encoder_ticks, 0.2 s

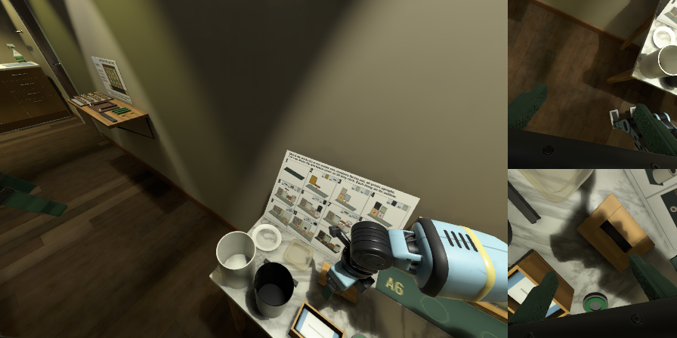R joints 94 48 -101 119 69 -76 40, 385 -201 78, 0 0 -100, 57 -82 0, 91. L joints 145 99 -92 130 -78 94 -166, 343 421 393, 39 -15 -91, -35 -94 1, 110. Torso joints 461. Base. Camera 165 10 633, 78 9 -62, 12 -99 0
3117,2594,903,3402,2838,1185,2499,91,3694,3169,1001,3524,1162,3116,160,110,461,0,0,2048

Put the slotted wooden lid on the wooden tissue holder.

3129,2596,884,3336,2850,1219,2217,91,3695,3169,1003,3524,1163,3117,160,110,461,0,0,2048
